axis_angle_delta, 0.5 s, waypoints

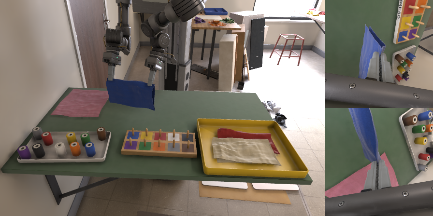R 487 -99 176, 47 15 -87, 86 15 49, 2. L 449 106 176, 50 1 -87, 86 14 49, 2. Base. Camera 1276 563 664, -75 -35 -55, -43 90 1

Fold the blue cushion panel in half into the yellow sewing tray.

right position: 1.2 1.2 1.6; rotation: 0.12 -0.53 -0.84 6.4; gripper: 0.0
left position: 3.6 1.6 1.5; rotation: 0.07 -0.55 -0.84 6.4; gripper: 0.0
base: 0.0 0.0 0.0
